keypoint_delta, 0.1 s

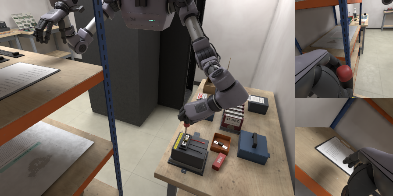R -407 212 833, -11 97 -23, -33 -26 -91, 96, tips 15 -12 123, 26 105 124, 5 106 125, -16 106 122, -40 102 103. L 175 479 634, -7 88 47, 99 0 15, 25, tips 16 -27 124, 22 -67 125, 5 -66 125, -12 -43 56, -28 -40 51. Base. Camera 755, 0 52 85, 100 0 0

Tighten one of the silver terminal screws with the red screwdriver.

R500500500 L508499503469500499501500495t503464484i498520493m500517493r500500500l500500500 B500500500
